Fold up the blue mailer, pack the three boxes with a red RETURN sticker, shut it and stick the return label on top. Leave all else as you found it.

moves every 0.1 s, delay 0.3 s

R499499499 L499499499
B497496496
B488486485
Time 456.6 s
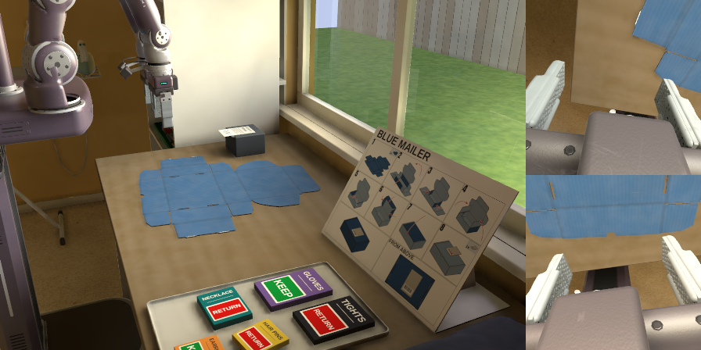C523 R430612605500600500538500408094e402495583 L406623680499600500539500408094e377504667

B477475472
B469467464
B468464462
B472468466
B481479476
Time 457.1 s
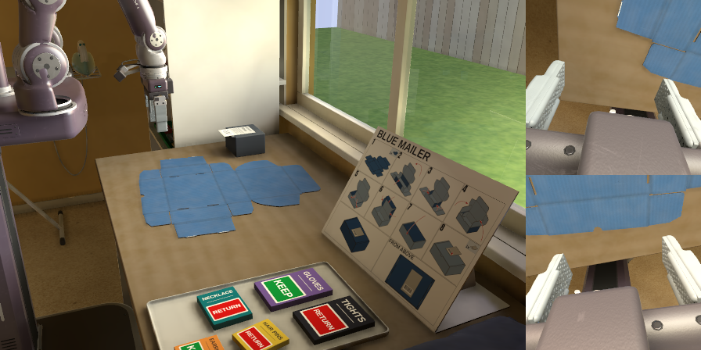C523 R426612587500600500532500405094e396494567 L407623664499600499532500405094e377504652

B492492490
hold
hold
L501500500
hold
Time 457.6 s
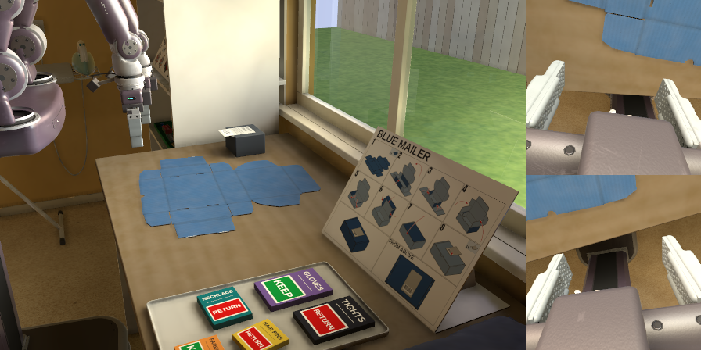C523 R419612567500600501525501403094e390494551 L406623645500600500525500403094e377504637

hold
hold
hold
R503501502 L503500501
R519506503 L516503502
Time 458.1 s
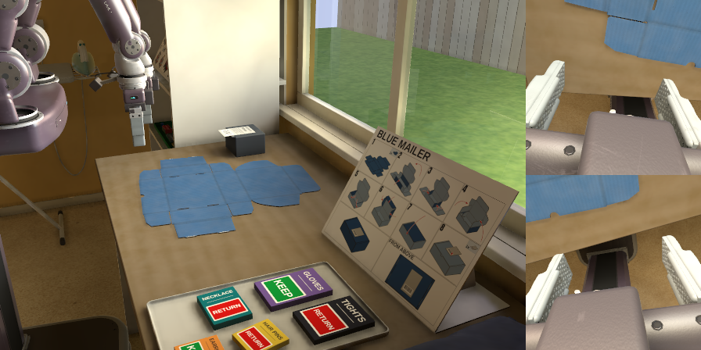C523 R420612568500600500525500403094e390494552 L407623646499600500526500403094e377504638

R537513505501500500500 L531507503499500499500
R546517507 L540509504
R548517508502500500500 L542509505499500499500
R548516508 L541508505499500499500
R547516508 L539507505498500499500
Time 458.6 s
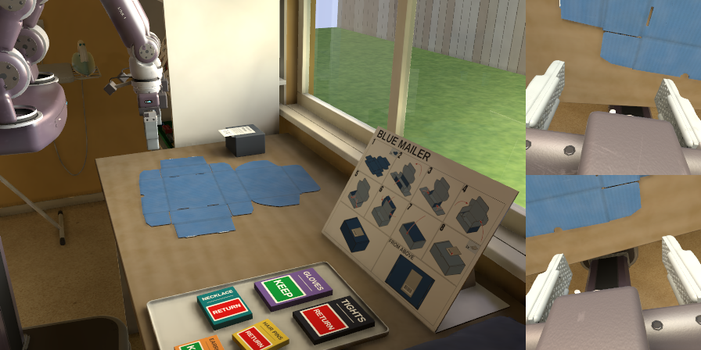C523 R433617571499600501525501403094e401501554 L418626648500600499526499403094e384509639

R546516508501500499500 L539507505
R547516508502499500500 L540508505499500499500
R548516508 L540508505499500498500
R548516508501500499500 L540508504499500498500
R547516508502500499500 L540508504
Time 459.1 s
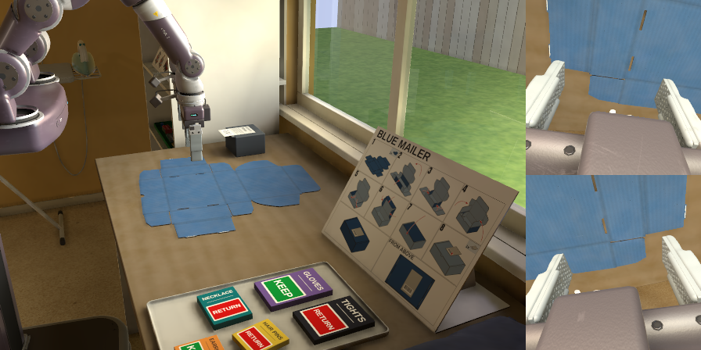C523 R456625575498600503525503403094e414513557 L438630651500600496526497403094e394518641

R543515507 L537507504499500499500
R527509504 L523504503
R509503502
hold
R498498500
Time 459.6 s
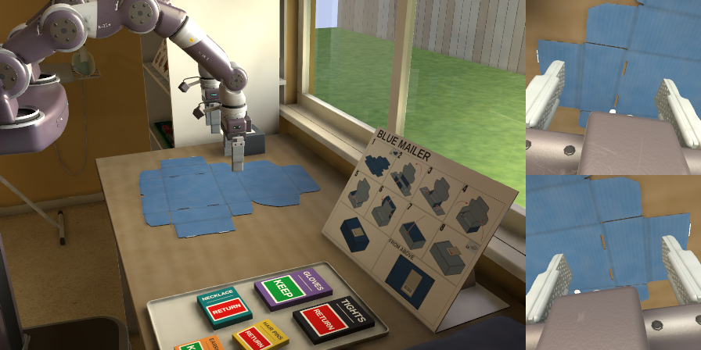C523 R481635580497600505526506404094e429536558 L460635654500600494526494404094e406536643

hold
hold
R500501500 L500502500
R499506499e501508500 L499507500e501509500
R498514499e501516500 L499514500e501516500
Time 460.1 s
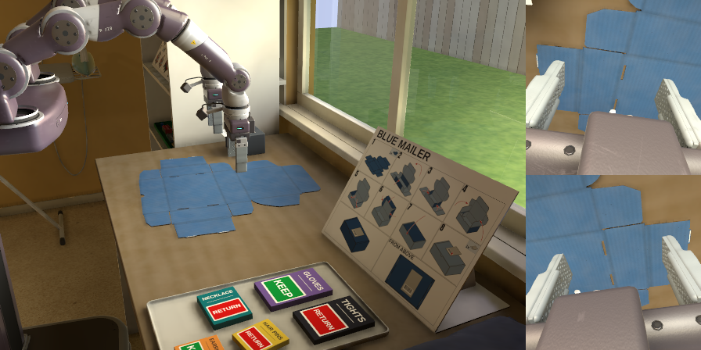C523 R481634580498600506526506404094e429536559 L460635654501600494526494404094e406536644

R498521499e502523500 L499520499e501522501
R499521500e501523500 L499521499e501523500
R499521500e501523500 L499521500e501523500
R499519500e501522500 L499519500e500522501
R499518500e501521500 L499518500e500521500
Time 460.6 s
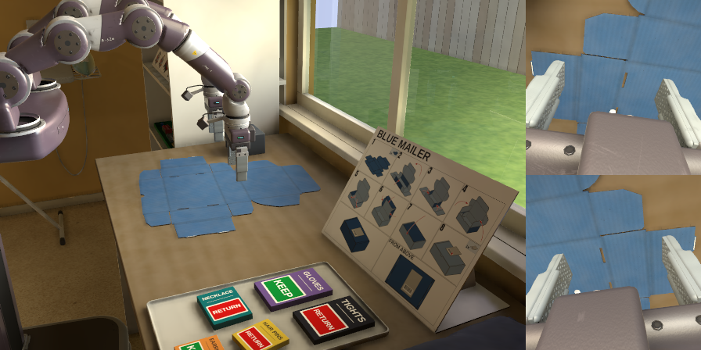C523 R482643580498600506526506404094e430544559 L460643654501600494526494404094e406544644

R499517500e501520500 L499517499e500520500
R499516499e501520500 L499516499e501519500
R499517499e501520500 L499517500e501520501
R499516500e501519500 L499516500e500519501
R499514500e500518500 L499514500e500517500
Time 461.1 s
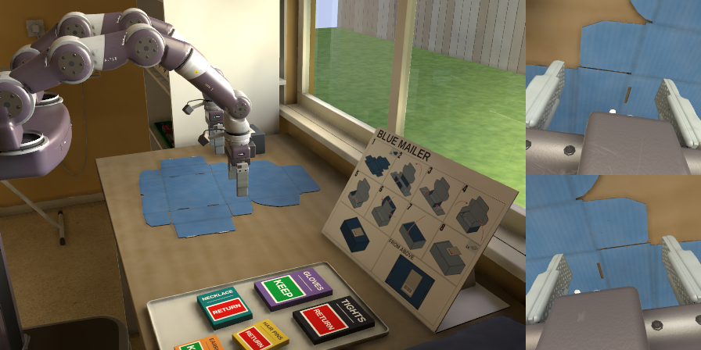C523 R481653580498600506526506404094e430554559 L460654654501600494526494404094e406554644

R499509500e499515499 L499510499e499514500
hold
hold
L499498500
hold
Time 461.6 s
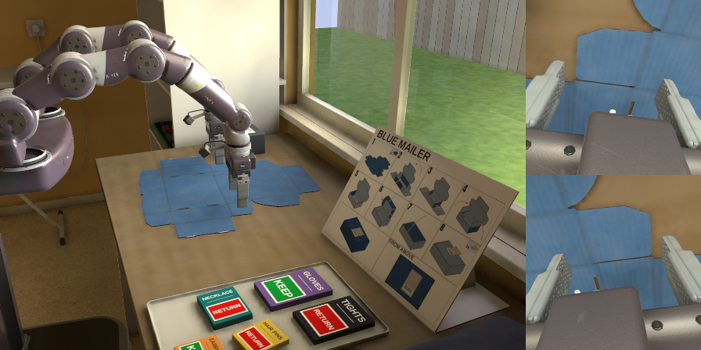C523 R482660580498600506526506404094e429561559 L460661654501600494526494404094e406561643

hold
R498509498 L500508500
R497517498 L500516500500499499500
R498516498 L500516500
R500509499 L499510500
R499507499 L499507499
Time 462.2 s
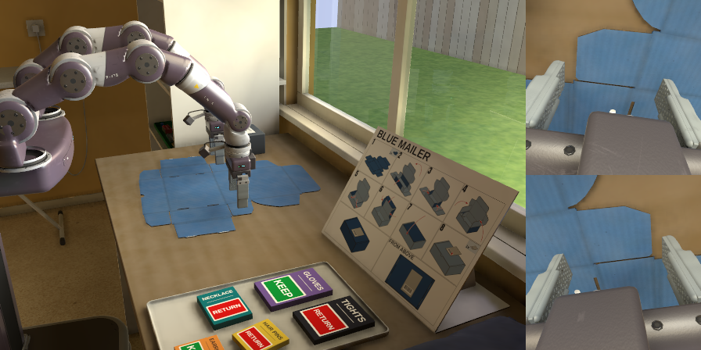C523 R481662580498600506526506404094e430564559 L460663654501600494526494404094e406564644

R499506500 L499506499
R499506500 L499506500
R499507500 L499507500
L499508500
R499507500501499501500
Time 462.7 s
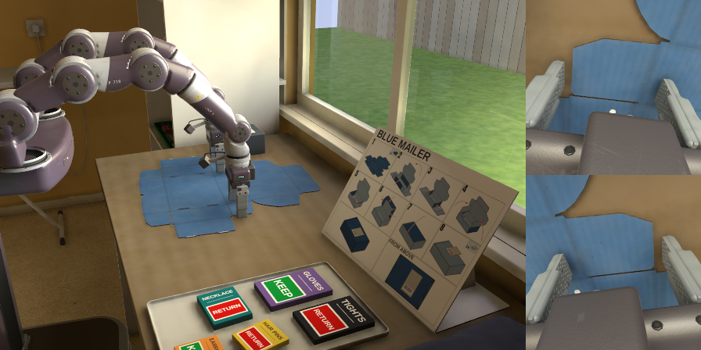C523 R481667580498600505525506403094e431567559 L460668654502600495526494404094e407567644

hold
hold
R499504503 L499504497
R498502505 L500502495
R497502508 L501502492
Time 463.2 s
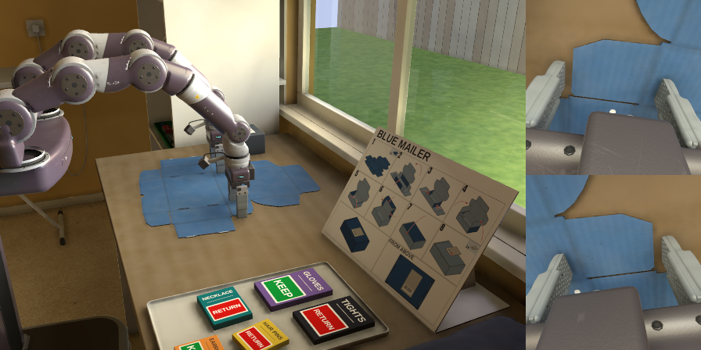C523 R481668579499600504526504403093e431568559 L460668654502600496527496404093e408568643

R496502510 L501502490
L501502491
hold
hold
R498502504
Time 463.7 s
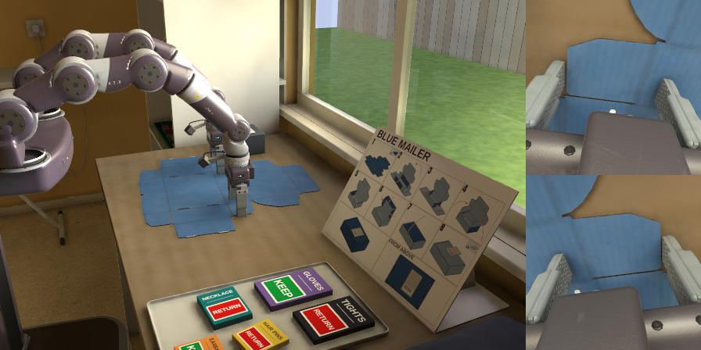C523 R481668582499600504526504403094e430567561 L461668653501600496526496404094e408567642

hold
R498498504 L500499494
R497494505 L501494493
R497488506 L501488492497500499500
R496484509 L501483490
R495481512503500501500 L501481488496500499500
R495481515505500501500 L502481485495500499500
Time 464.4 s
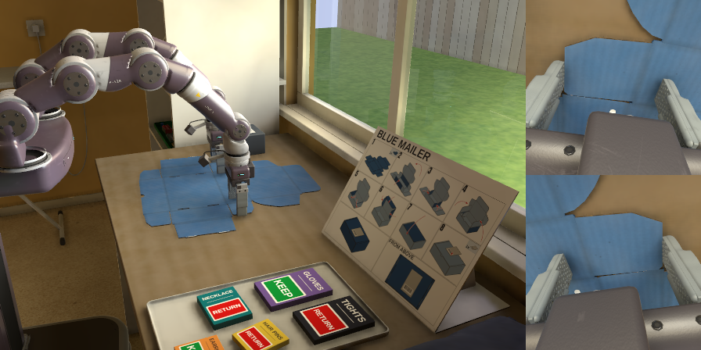C523 R481666582499600504526504404094e430565560 L461666652502600496526496404094e407565642

R494482518507499502500 L504482481493500499500
R493483521509499502494 L505483478491500498494
R492484523515499502500 L505484476486500495500
R491487524520499503482 L505487474481501492485
R491493523523499503500 L504492476478501491500
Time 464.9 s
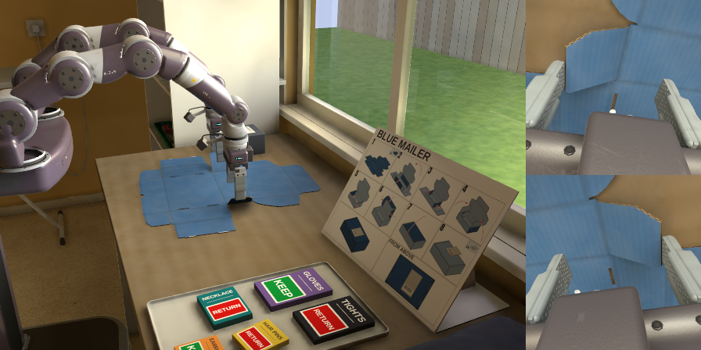C523 R479654587499600508526509404094e427558561 L462654647503600492526491404091e405558640

R492500521524499503481 L504500478478501490480
R491511521522499501500 L504510478480501489500
R492519520517499498491 L503518479486501490492
R493531514506500496500 L502530484496500493500
R498526510497502493496 L504526490506499495496
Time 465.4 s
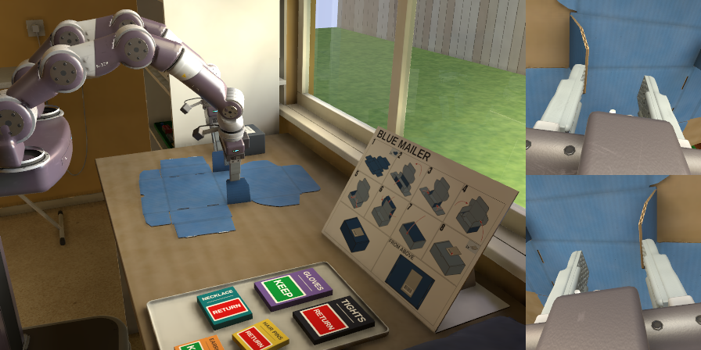C523 R476646598497590542528541414055e426553556 L465647636519590462520458411055e401554644

R496524504492502493500 L499523495510498498500
R497521501492501495500 L498521498510498500500
R499518500495501497500 L499518499506499500500
R500514500498501499500 L500515499
R499508500 L499508499501500500500
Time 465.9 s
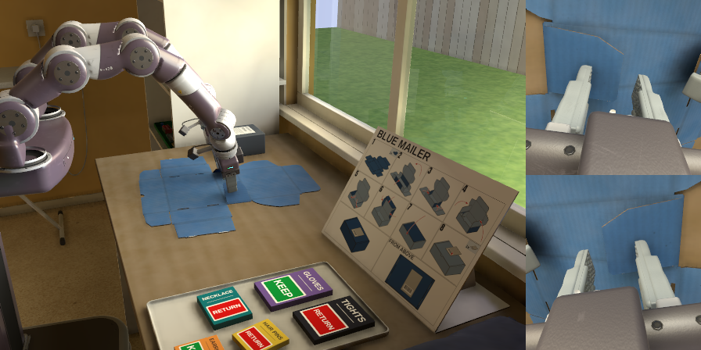C523 R474661602506592539531536412044e426559561 L466662631525592469519464409044e404560640

hold
hold
R499488497498500501500 L498487502501500501500
R497470493495500501507 L494469505503499503507
R491457486492501501500 L485456508506499505500
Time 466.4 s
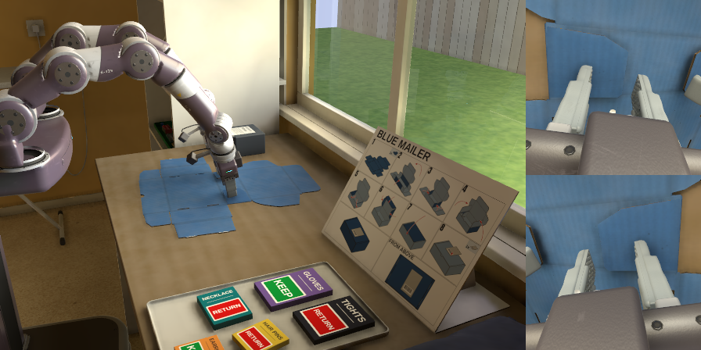C523 R475664602508593537530533411043e426561562 L466664631526593472519467408043e405561639

R480457478490501503514 L472457510508499508514
R470467470488501505500 L460468513508499510500
R464481464488501507512 L451482514507499512512
R459494464489501507500 L447494512506499511500
R457503466491500505509 L446503510505499509509
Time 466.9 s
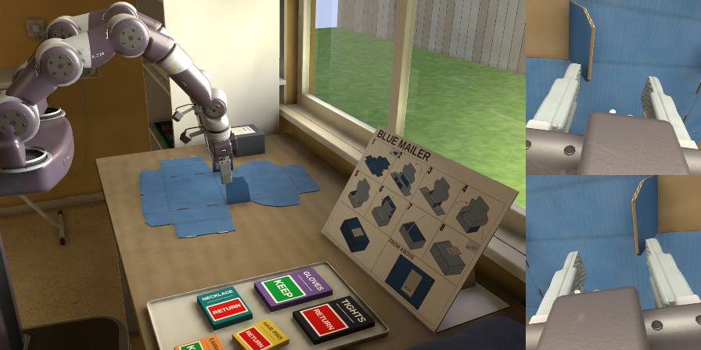C523 R469648595505597525528523407064e420547561 L458648635517597481523477405064e399547637

R456511467494500502500 L446511508505500505500
R456516469496500501508 L447517506504500503508
R457518471496500500500 L449520504503500502500
R460521473 L452522504503500502500
R468527480498500500500 L463527502
